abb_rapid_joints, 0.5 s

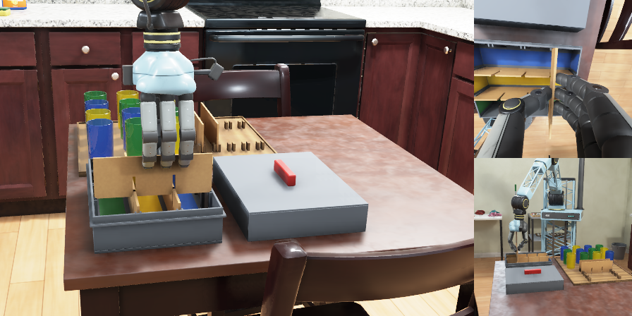R joints -4 47 -16 93 13 39 49, 789 -117 899, 4 -7 -100, 40 -91 9, 0, tips 0 -12 175, 30 11 178, 0 10 178, -30 10 177. Torso joints 534. Camera 1056 -1082 1247, -14 93 -33, 99 16 3
MoveAbsJ [-3.7,46.8,-16.3,93.0,12.6,39.0,49.3], vmax, fine, tool0;
g_MoveTo 0.0;
Set_thumb [0.0,-12.0,175.1];
Set_index [30.3,10.7,177.8];
Set_middle [0.0,10.0,178.0];
Set_ring [-30.3,9.8,177.3];
Set_torso [534.2];

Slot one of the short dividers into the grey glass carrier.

MoveAbsJ [-2.8,51.2,-15.1,92.5,13.7,35.0,48.8], vmax, fine, tool0;
Set_thumb [0.0,0.5,169.3];
Set_index [30.3,2.6,174.8];
Set_middle [0.0,2.9,175.2];
Set_ring [-30.3,3.4,174.9];
